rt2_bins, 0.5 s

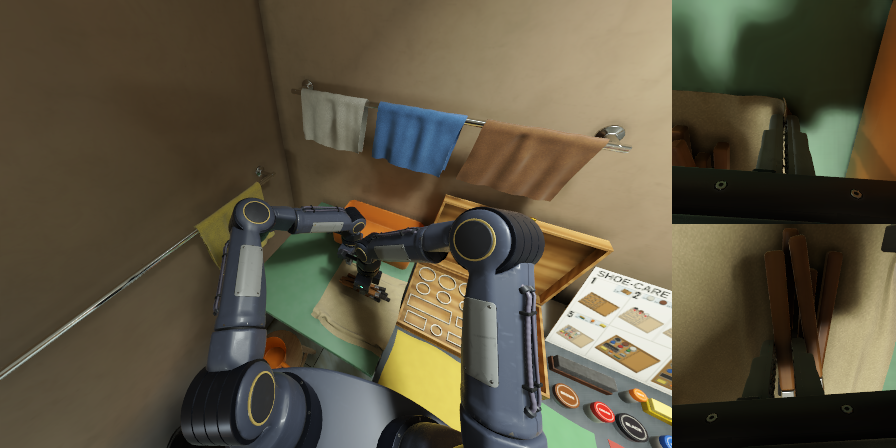R 447 29 36, 0 1 -100, 99 -14 0, 14. L 563 103 13, 0 0 -100, 96 -26 0, 2. Base. Head 15 45. Camera 52 21 737, 68 18 -71, 26 -97 0

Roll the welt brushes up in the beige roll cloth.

0 131 127 125 128 128 128 228 128 128 128 128 128 128 248 128 128 128 128 128
